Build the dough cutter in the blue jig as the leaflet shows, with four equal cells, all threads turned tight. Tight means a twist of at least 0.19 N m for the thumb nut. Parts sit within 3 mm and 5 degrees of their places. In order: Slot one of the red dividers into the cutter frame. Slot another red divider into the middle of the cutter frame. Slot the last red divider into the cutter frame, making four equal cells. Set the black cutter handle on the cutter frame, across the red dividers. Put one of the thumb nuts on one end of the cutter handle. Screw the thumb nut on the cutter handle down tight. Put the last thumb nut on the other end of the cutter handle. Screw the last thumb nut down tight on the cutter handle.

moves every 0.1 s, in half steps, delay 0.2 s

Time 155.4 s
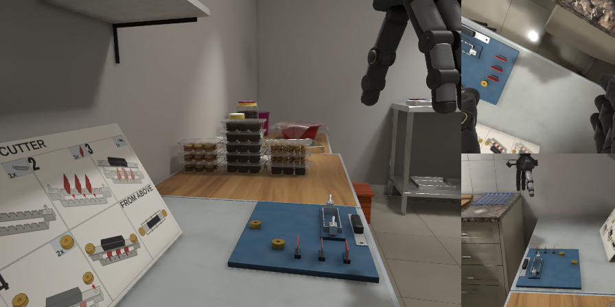C511 R561501360501600500516500401152t500408676i530590678m500590678r470590678e650375408

hold
Ri500503499r500503499
Ri500513494r500513494
Ri500520490r500520490
Ri500527483r500527483
Ri500521485r500521485
Ri500514489r500514489
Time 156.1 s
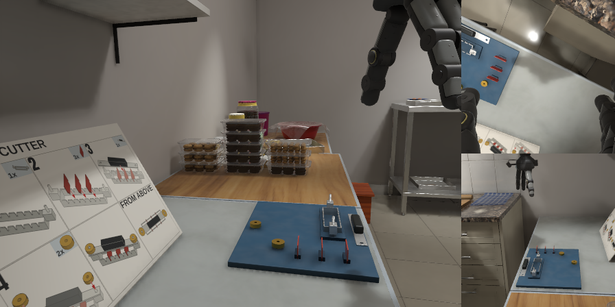C511 R561501360501600500516500401152t500408676i530606671m500590678r470606671e650375408

Ri500507494r500507494
hold
hold
R497502505500508500500t500504500m500497500
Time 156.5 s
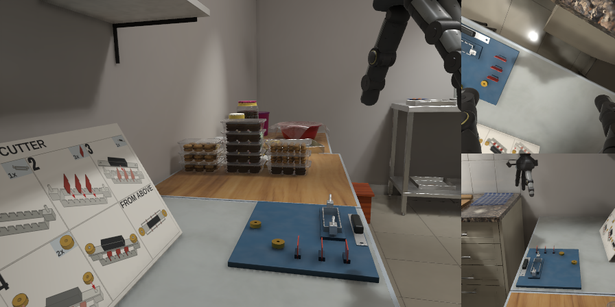C511 R561501360501600500516500401152t500407676i530624657m500590678r470624657e650375408

R490508515500520500500t500507500m500493500
R485512523498532499500t500510500m500490500
R481516528497538501500t500510499m500490499
R478518533499544502500t500509499m500490499
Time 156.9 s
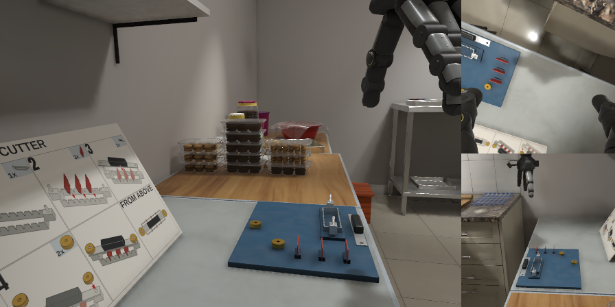C511 R559503363501600500502500400145t500415676i530625657m500583679r470625657e649375407

R477520538499550502500t500508500m500490500
R475524538497554501500t500507500m500490500
R475526541497554501500t500506500m500489500
R475526538499554502500t500507500m500489500
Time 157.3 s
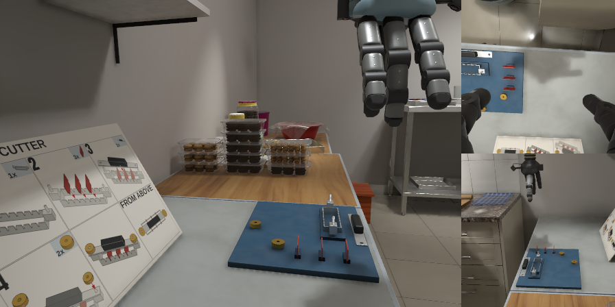C511 R554507371500600498466498406121t500425676i530625657m500570678r470625657e646377407

R475528538499554502500t500507500m500489500
R475530538499554502500t500508499m500489500
R475532541499554502500t500509499m500489500
R476534539499554502500t500509500m500489500
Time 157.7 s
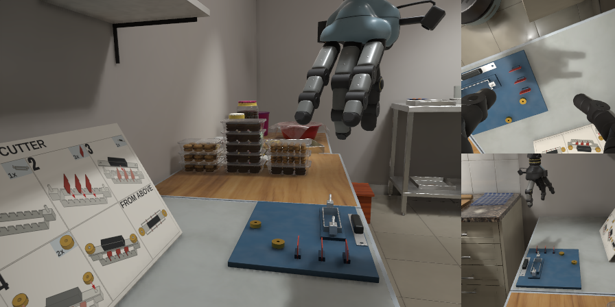C511 R549513379499600497431497427100t500433676i530625657m500556678r470625657e642380407

R475534538499554504500t500509500m500489500
R475540538501554503500t500509500m500488500
R475544538501554503500t500509500m500488500
R475548538501552503500t500509500m500488500
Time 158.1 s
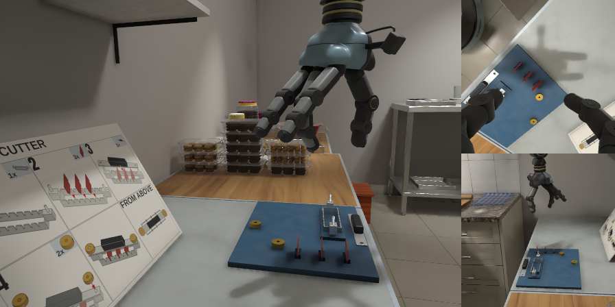C511 R543521387496600498408496461076t500443676i530625657m500543678r470625657e637383405

R476550537501548503500t500510500m500488500
R479552532501544503500t500511500m500488500
R481556528501540503500t500512500m500489500
R483558525499536502500t500512500m500489500
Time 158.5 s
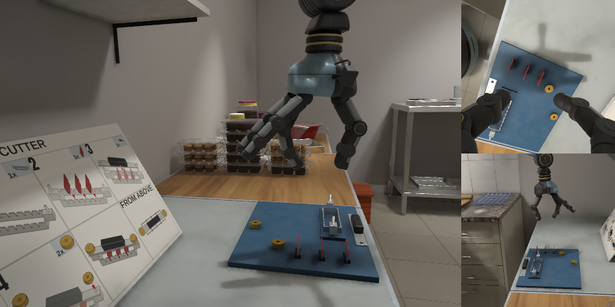C511 R538532395495600500400495497051t500453676i530625657m500528678r470625657e631389402

R486560522501530503500t500512500m500495500
R490562515501522503500t500512500m500495500
R493560510501516503500t500512500m500497500
R494552508t500512500
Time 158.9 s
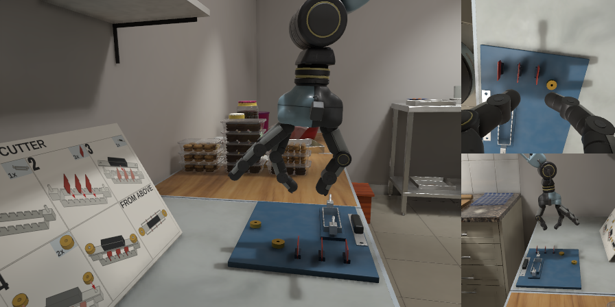C511 R535545400494600501402494520028t500467676i530625657m500519678r470625657e623397399

R498540503500504500500t500505500
R500522500t500506498i500497503m500489496r500497503
Rt500502500i500501500m500499500r500501500
Rt500505500m500502501
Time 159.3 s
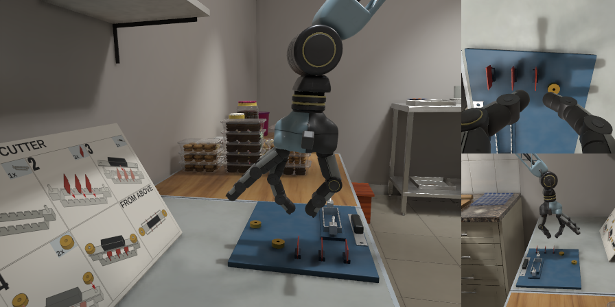C511 R534553401494600502403494525016t500476676i530625657m500516678r470625657e620401399

Ri500501499r500501499
R500500500t500503499i500499501m500495498r500499501
R500514500t500501500i500501499m500501500r500501499
R498534499501500503500
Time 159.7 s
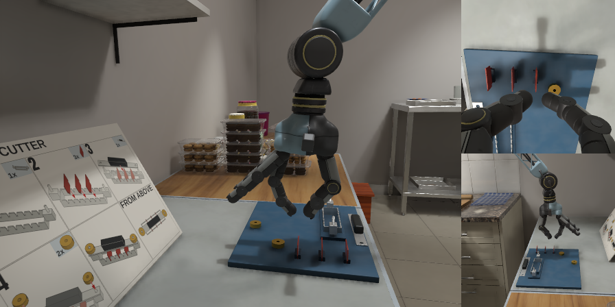C511 R534554401494600502403494525010t500481675i530624658m500514678r470624658e619402399

R498552496t500500501
R499558497501500503500
R500552500
R502542501501500503500
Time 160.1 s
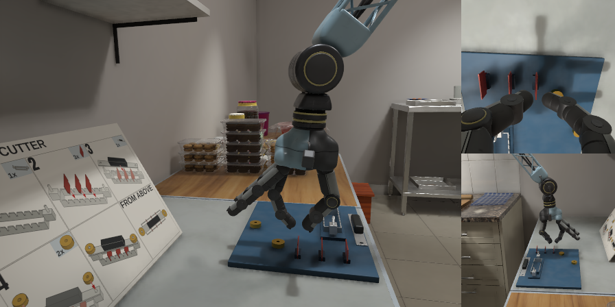C511 R534563400493600502403492525011t500481676i530624658m500516678r470624658e615407398

R500526500
hold
hold
hold
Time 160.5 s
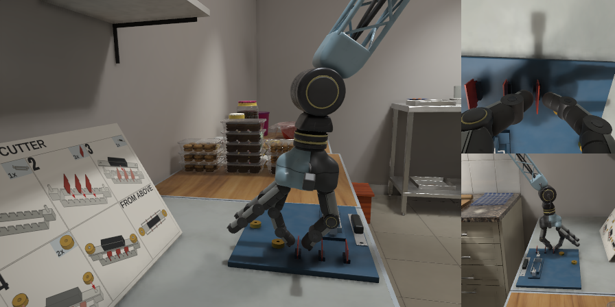C511 R534570400492600502403491525011t500481676i530623658m500516678r470623658e613410397

R500500500t500501500i500501499r500501499
Rt500505500m500497500
Rt500506500m500495500
Rt500506500r500502498
Rt500506500i500502498m500495500
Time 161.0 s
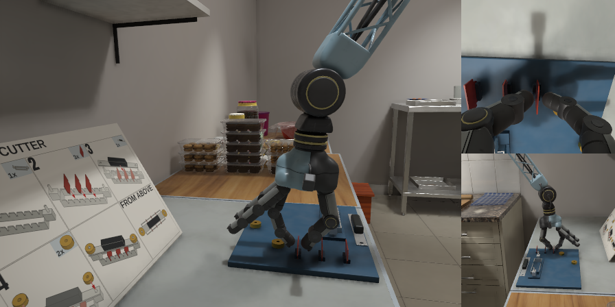C511 R534570400491600502404491525008t500484676i530623659m500515678r470623659e613410397

Rt500505500m500495500
Rt500501499m500499499
Rt500504498i500501499m500493497r500501499
Rt500507496i500497503m500488494r500497503
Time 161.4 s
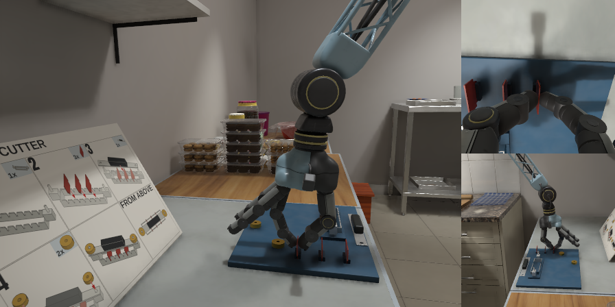C511 R534570400491600502404491525000t500489677i530622659m500511679r470622659e613410397

Rt500509496i500493506m500486494r500493506
Rt500510496i500491507m500486494r500491507
R500488500t500509496i500491506r500491507
R502472501i500494505r500493505
